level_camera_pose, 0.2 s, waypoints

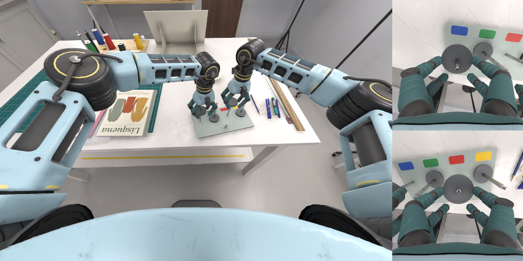R 169 438 427, -1 100 0, 99 0 14, 48, tips 19 -31 131, 19 34 131, -19 25 130, -19 -24 130. L 28 457 392, -1 100 3, 94 0 34, 49, tips 19 31 131, 19 -34 131, -19 -26 130, -19 27 130. Base. Head 0 57. Camera 562, 0 84 54, 100 0 0
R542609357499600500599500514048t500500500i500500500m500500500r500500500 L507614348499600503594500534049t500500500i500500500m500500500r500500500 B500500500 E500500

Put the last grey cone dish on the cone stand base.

R542624357497598518599500514033t500504499i500494499 L507629348492597523594500534035t500497499i500505499r500501500 E501500
